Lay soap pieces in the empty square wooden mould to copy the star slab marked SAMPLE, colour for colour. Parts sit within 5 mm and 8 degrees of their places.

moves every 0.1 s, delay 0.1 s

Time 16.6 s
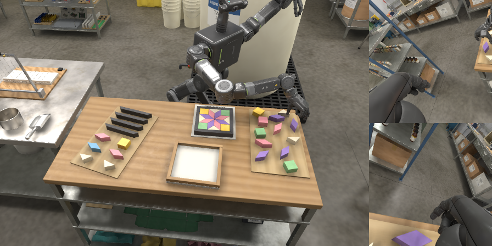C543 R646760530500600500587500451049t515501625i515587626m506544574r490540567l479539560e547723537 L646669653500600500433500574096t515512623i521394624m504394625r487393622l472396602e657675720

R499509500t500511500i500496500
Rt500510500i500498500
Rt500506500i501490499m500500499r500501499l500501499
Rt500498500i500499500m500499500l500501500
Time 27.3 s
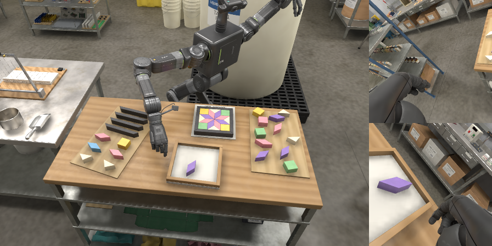C543 R469758471501600500524500403028t515517624i515577625m506543574r490540566l479539559e442707567 L645668653500600500433500574096t515512623i521394624m504394625r487393622l472396602e657675720

R444499526500519500500
R444499527500519501500
R444499527500518501500e490490530
R444498526501518501500e492493529
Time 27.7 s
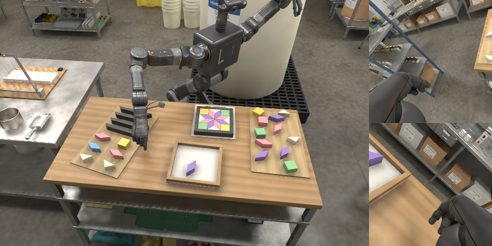C543 R444758483501600500496500400028t515517624i515577625m506543574r490540566l479539559e435700584 L645668654500600500433500574096t515512623i521394624m504394625r487393622l472396602e657675720

R444499525501518500500
R444499526500518500500
R443499526500518501500
R444498526500518501500
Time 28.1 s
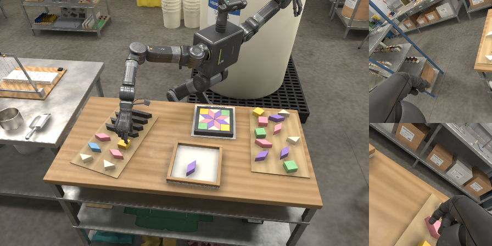C543 R425758491501600500476500403028t515517624i515577625m506543574r490540566l479539559e434699591 L645668653500600500433500574096t515512623i521394624m504394625r487393622l472396602e657675720

R444498526500519501500
R445500526500519500500
R445501526501518500500
R449505524501516501500
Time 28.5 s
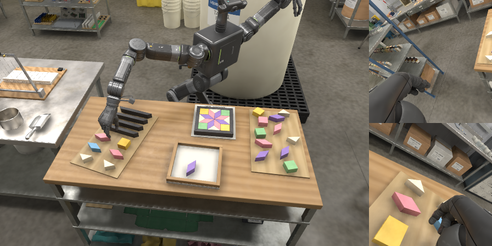C543 R403758501501600500453500412028t515517624i515577625m506543574r490540566l479539559e433697598 L645668654500600500433500574096t515512623i521394624m504394625r487393622l472396602e657675720

R457511520500512501500
R472516513500507501500
R487518507
R498513501
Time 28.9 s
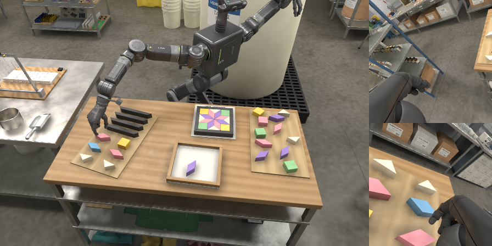C543 R388763508501600500441501419028t515517624i515577625m506543574r490540566l479539559e432699599 L645668654500600500433500574096t515512623i521394624m504394625r487393622l472396602e657675720

hold
hold
hold
R501506500
R501513500
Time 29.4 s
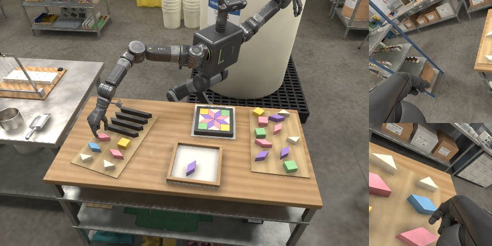C543 R388765509500600500441501419028t515517624i515577625m506543574r490540566l479539559e432701599 L645668653500600500433500574096t515512623i521394624m504394625r487393622l472396602e657675720

R502515499
R502512500
R502506500
hold
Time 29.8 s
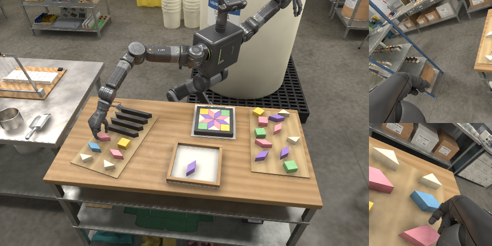C543 R388770508500600500441501419028t515517624i515577625m506543574r490540566l479539559e431703598 L645668653500600500433500574096t515512623i521394624m504394625r487393622l472396602e657675720

hold
Rt500503500i500497500
Rt500508500i500491500
Rt500502500i500496500
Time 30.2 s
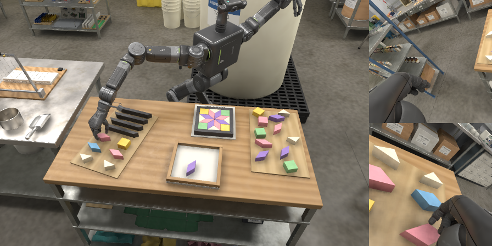C543 R388771509500600500441500419026t515519624i515575625m506543574r490540566l479539559e431703598 L645668654500600500433500574096t515512623i521394624m504394625r487393622l472396602e657675720

Rt501506499i501494499m500500499r500500499
Rt501511498i502490498m500500497r500500497l500500498
Rt501514497i502487497l500500497
Rm500500497r500500497
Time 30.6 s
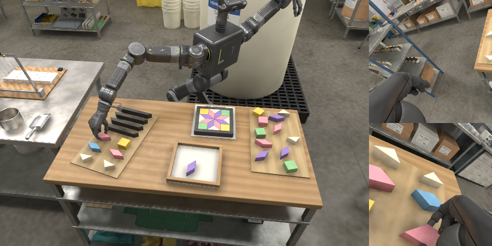C543 R388771509500600500441501419017t515524624i516569625m506543572r490540563l479539557e431703598 L645668653500600500433500574096t515512623i521394624m504394625r487393622l472396602e657675720

Rm500500497r500500497l501501498
Ri501488497m500500497r500500497l501501498
Rm500500497r500500497l500501498
Rm500500497r500500497l500500498
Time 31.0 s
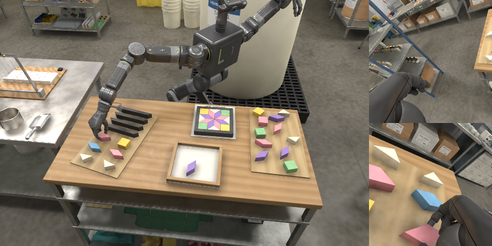C543 R388771509500600500441501419016t515525624i515569625m507543569r490540560l479540555e431703598 L645668653500600500433500574096t515512623i521394624m504394625r487393622l472396602e657675720

hold
R501493500m500500497r500501498l500501498
R501482500
R506470498
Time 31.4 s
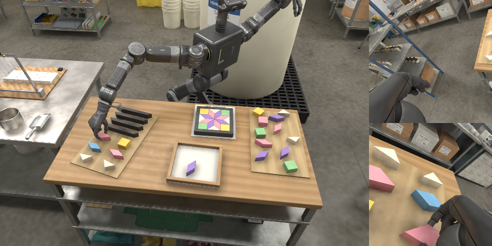C543 R388770509500600500441501419016t515525624i515569625m507544565r490540557l479541552e431703598 L645668653500600500433500574096t515512623i521394624m504394625r487393622l472396602e657675720

R514460494m500501498r499501499l500501499
R528462489500498500500
R541473482500495500500
R552486478500493500500m500501500r500502499
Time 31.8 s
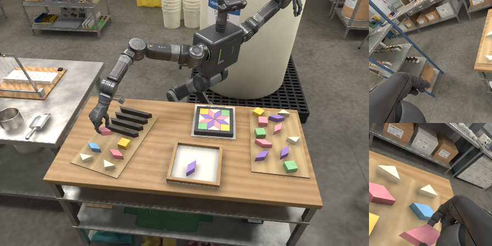C543 R394757506500600500442500419017t515525624i515569625m507544563r490541556l478542551e432697599 L645668654500600500433500574096t515512623i521394624m504394625r487393622l472396602e657675720

R556495475500493500500
R557498475500493500500
R557499476500493500500
R556498477500493500500
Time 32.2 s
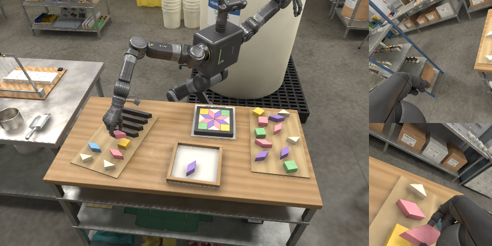C543 R415755496500600500450500414017t515525624i515569625m507545563r490543556l478542551e434692595 L645668653500600500433500574096t515512623i521394624m504394625r487393622l472396602e657675720

R558499476500492500500
R557499475500492500500
R557499475500493499500
R557499476500493499500
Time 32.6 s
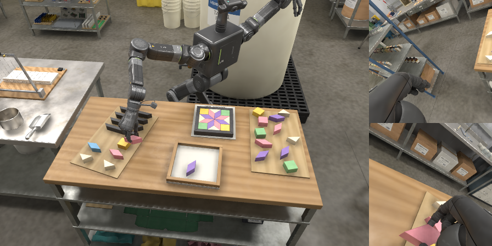C543 R436755487500600500458500409017t515525624i515569625m507545563r490543556l478542551e436692588 L645668653500600500433500574096t515512623i521394624m504394625r487393622l472396602e657675720

R557499476500493499500
R557499476500492500500
R557499476500492500500
R557499476500493500500
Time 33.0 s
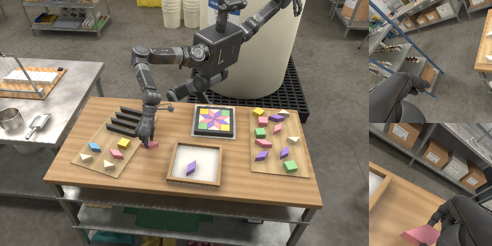C543 R459755477501600501469501405017t515525624i515569625m507545563r490543556l478542551e440696574 L645668653500600500433500574096t515512623i521394624m504394625r487393622l472396602e657675720

R556499476500493500500
R557499475500493500500
R557499476499493500500
R554500477499494500500
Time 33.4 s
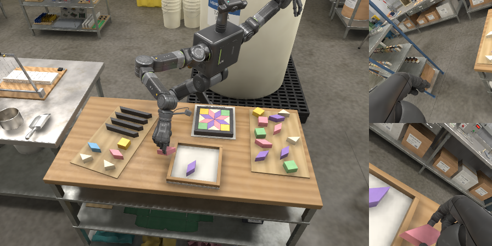C543 R478755469501600501476501403017t515525624i515569625m507545563r490543556l478542551e445703564 L645668653500600500433500574096t515512623i521394624m504394625r487393622l472396602e657675720

R547503480499495500500
R536506485500496500500
R523510491
R512509496
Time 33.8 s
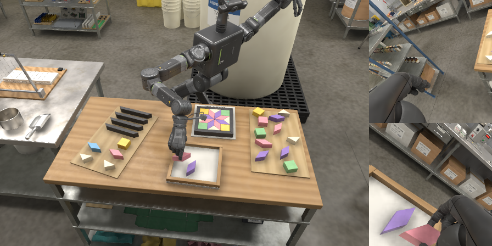C543 R494757462501600501483501402017t515525624i515569625m507545563r490543556l478542551e453714552 L645668653500600500433500574096t515512623i521394624m504394625r487393622l472396602e657675720

hold
hold
hold
R500507501
R500514501
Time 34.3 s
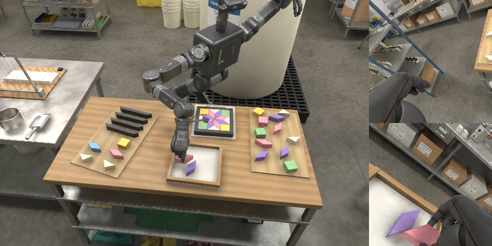C543 R496759461501600500483501401017t515525624i515569625m507545563r490543556l478542551e455716551 L645668653500600500433500574096t515512623i521394624m504394625r487393622l472396602e657675720

R502517501
R505513501499500500500
R507509502
R508506502
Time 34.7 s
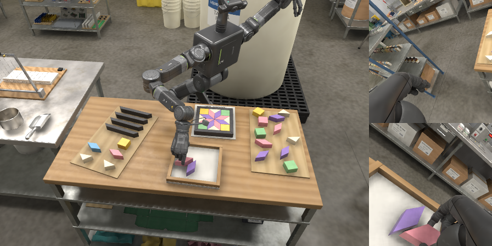C543 R496765461501600500483500401017t515525624i515569625m507545563r490543556l478542551e455716551 L645668653500600500433500574096t515512623i521394624m504394625r487393622l472396602e657675720

R507504502
R506505502
R504505501
R502504501t501509498i501491498
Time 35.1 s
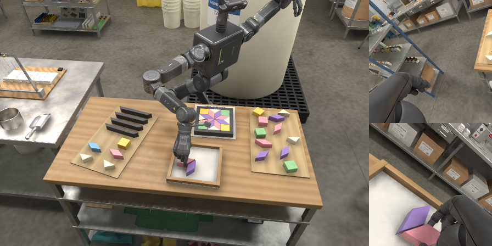C543 R498767462501600500483500401017t515525624i515569625m507545563r490543556l478542551e455717550 L645668653500600500433500574096t515512623i521394624m504394625r487393622l472396602e657675720

R501502500t500503500i500497500
Rt500499500i500501500
Rt500499500i500501500
Rt500498500i500502500
Rt500498500i500502500
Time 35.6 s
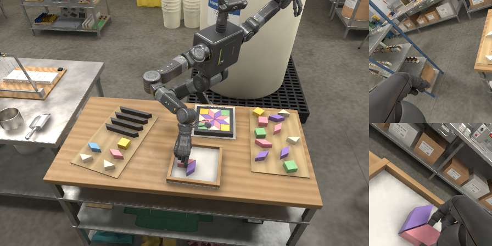C543 R499769462501600500483500401021t515523624i515571625m507545563r490543556l478542551e456717550 L645668653500600500433500574096t515512623i521394624m504394625r487393622l472396602e657675720

Rt500495500i500504500m500499502r500499501l500499501
Ri500504500m500499505r500499502l500500503
Rm500500506r500498506l500499504
Rm500500506r500499504l501498506
Ri500501500m500500505r500497504l501498503
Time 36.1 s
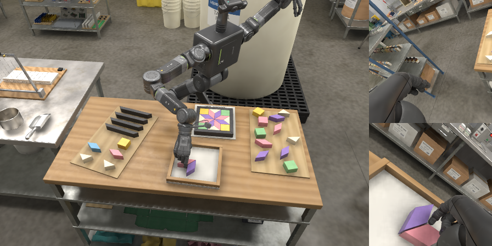C543 R498769462501600500483500401027t515518624i515576625m507545568r490541560l478541555e456717550 L645668653500600500433500574096t515512623i521394624m504394625r487393622l472396602e657675720

Rt500499500m500499504r500498503l500500502
Rm500499503r500499503l500500502
hold
hold
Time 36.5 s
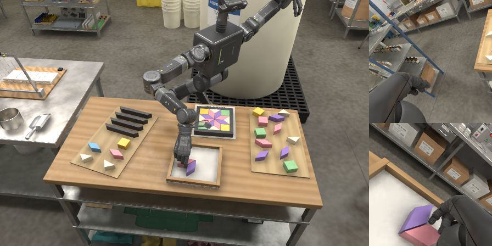C543 R498769462501600500483500401027t515517624i515576625m507543574r490539564l478540559e456717550 L645668653500600500433500574096t515512623i521394624m504394625r487393622l472396602e657675720

R500483501r500501501
R497468501r500501501l501499501
R480464504r500501501
R460475509i500501500
R445486511500499500500e475470529
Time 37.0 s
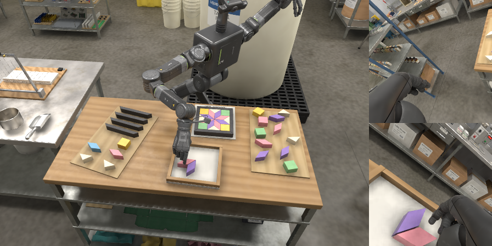C543 R494759463501600500483500401028t515517624i515576625m507543574r490540566l479539560e452712554 L645669653500600500433500574096t515512623i521394624m504394625r487393622l472396602e657675720

R440493512
R440498512
R439499512501500501500
R441499512
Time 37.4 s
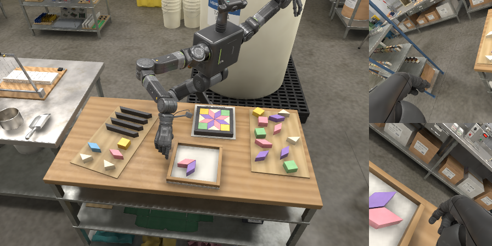C543 R474757467501600500484500401028t515517624i515577625m507543574r490540566l479539560e445704563 L645668653500600500433500574096t515512623i521394624m504394625r487393622l472396602e657675720

R441498512
R441498512
R440498512500499500500
R440499512
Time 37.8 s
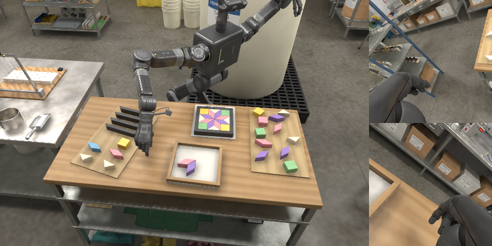C543 R449757472500600500484501401028t515517624i515577625m507543574r490540566l479539560e440698573 L645668653500600500433500574096t515512623i521394624m504394625r487393622l472396602e657675720

R441499512
R442500511
R443502511
R450507510
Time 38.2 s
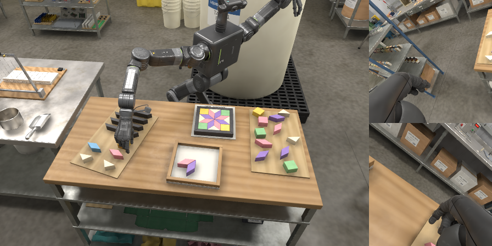C543 R428757476501600500485500401028t515517624i515577625m507543574r490540566l479539560e438699576 L645668654500600500433500574096t515512623i521394624m504394625r487393622l472396602e657675720

R460513508
R477517505
R490517502
R499511501500500501500
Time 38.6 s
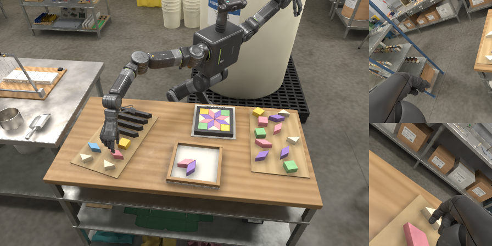C543 R412762479501600500485501401028t515517624i515577625m507543574r490540566l479539560e438704576 L645668653500600500433500574096t515512623i521394624m504394625r487393622l472396602e657675720

hold
hold
R501499500
hold
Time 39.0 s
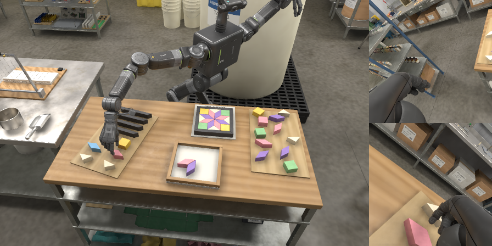C543 R411765479500600500485500401028t515517624i515577625m507543574r490540566l479539560e438705576 L645668654500600500433500574096t515512623i521394624m504394625r487393622l472396602e657675720

hold
R502506499
R502513499500499500500
R502516499
R501513499
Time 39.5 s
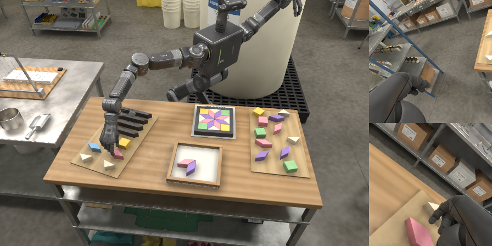C543 R411767479500600501485501401028t515517624i515577625m507543574r490540566l479539560e438706575 L645668654500600500433500574096t515512623i521394624m504394625r487393622l472396602e657675720

hold
hold
hold
Rt500503500i500497500
R501499500t500508500i500492500
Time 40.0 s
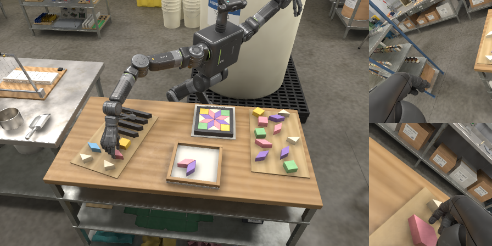C543 R411771479500600500486500401028t515517624i515577625m507543574r490540566l479539560e438708575 L645668653500600500433500574096t515512623i521394624m504394625r487393622l472396602e657675720

Rt500505500i500494500
Rt501505499i501495499m500500499l500500499
Rt500500501i500498500m499500500
Rt500499500i500500501
Rt500504499i500495499
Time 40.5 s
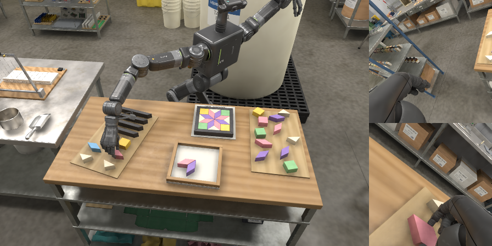C543 R411771479500600500486500401019t515523624i515571625m506543574r490540566l479539559e438708574 L645668653500600500433500574096t515512623i521394624m504394625r487393622l472396602e657675720

Rt501511498i501488498m500500497r500500497l500500498
Rt501513497i502486496l501500497
Rm501500497r500500497
Rt501513497i501488497m501500497r500500497l501501497
Rm500500497r500500497
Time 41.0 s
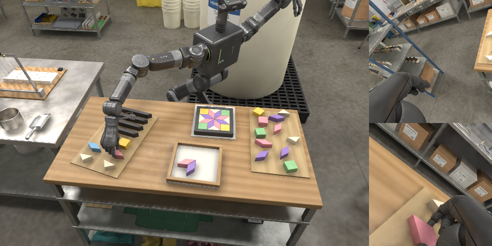C543 R411771479500600500486500401017t515524624i516568625m506543571r490540563l479539557e438708574 L645668653500600500433500574096t515512623i521394624m504394625r487393622l472396602e657675720

Rm500500497r500500497l500500498
Rm500500497r500500497l500500498
R502493500
R502482500m500500497r500501498l500501498
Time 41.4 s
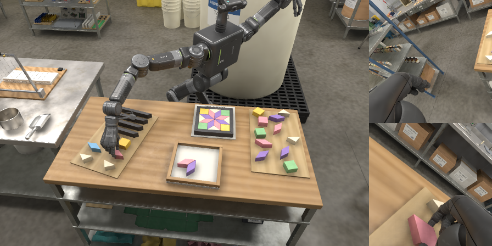C543 R411771479500600500486500401016t515524624i515569625m507543566r490540559l479540553e438708575 L645668653500600500433500574096t515512623i521394624m504394625r487393622l472396602e657675720

R506470499
R514460497500501501500
R529462493500504500500m500501499r499501499l500501499
R544473488500509500500
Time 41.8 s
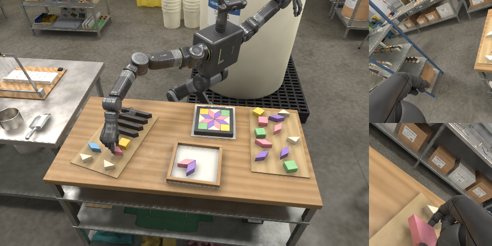C543 R413762478500600500486500401016t515524624i515569625m507543564r491541557l479541552e438704576 L645668653500600500433500574096t515512623i521394624m504394625r487393622l472396602e657675720

R555486485500512500500
R560495483500514500500m500501499r500502499
R561498483500514500500
R561500484500514500500e511502479
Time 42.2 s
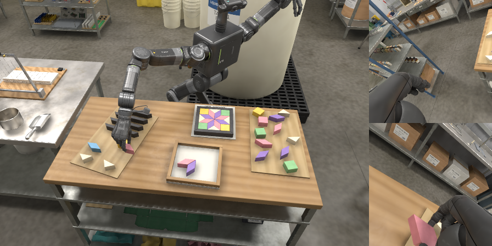C543 R434755473500600500470500405017t515524624i515569625m507545563r490543556l478541551e441696572 L645668653500600500433500574096t515512623i521394624m504394625r487393622l472396602e657675720

R559499484500514500500
R559499484499514499500
R559499484499515499500
R560500484500515500500
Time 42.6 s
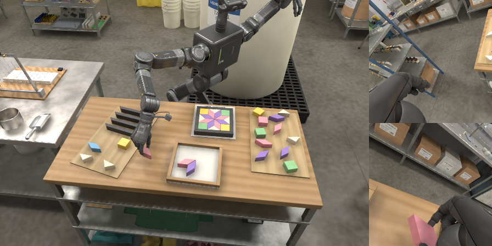C543 R453755467500600500455500411017t515524624i515569625m507545562r490543556l478541551e445699565 L645668653500600500433500574096t515512623i521394624m504394625r487393622l472396602e657675720

R560500484500514500500
R560500483500514500500
R559499483500514500500
R559499484500514500500
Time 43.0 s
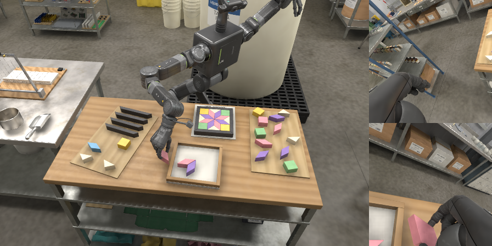C543 R475755461500600500439500420017t515524624i515569625m507545562r490543556l478541551e454715551 L645668653500600500433500574096t515512623i521394624m504394625r487393622l472396602e657675720

R560499484500514500500e562531463
R560499485500514500500e566517466
R557500486500513501500t500513497e563508473
R550502488500510501500
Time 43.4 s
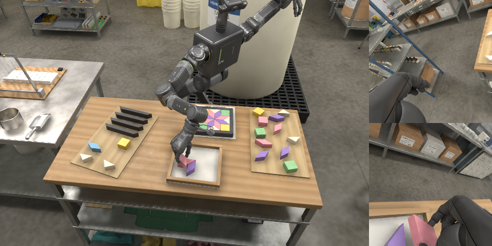C543 R497756454501600500425501433017t515524624i515569625m507545562r490543556l478541551e477729537 L645669653500600500433500574096t515512623i521394624m504394625r487393622l472396602e657675720

R537506491500506501500
R523510494
R511510497
hold
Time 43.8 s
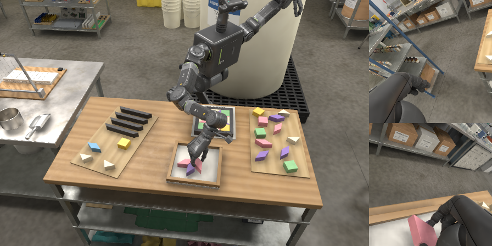C543 R513758450500600501419500441017t514524624i515569625m507545562r490543556l478541551e494730531 L645669653500600500433500574096t515512623i521394624m504394625r487393622l472396602e657675720

hold
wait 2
R500499501
hold
R499499501
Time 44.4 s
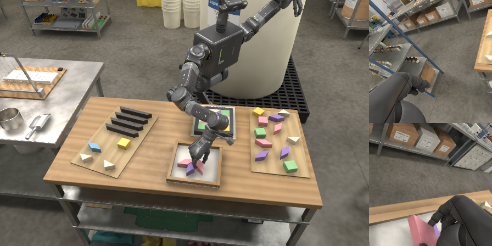C543 R514760450500600500419500441017t514524624i515569625m507545562r490543556l478541551e495730531 L645669653500600500433500574096t515512623i521394624m504394625r487393622l472396602e657675720

hold
R499499501
hold
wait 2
R500504501499501499500
